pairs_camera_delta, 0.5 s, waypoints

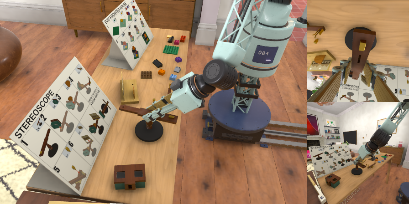R -11 45 1006, -67 39 63, -28 65 -70, 37. Camera 822, 2 -75 -66

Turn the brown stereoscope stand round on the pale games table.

position x=+7 y=+3 z=+3 rotation rx=-1.3 ry=+10.0 rz=+11.5 grip=-11
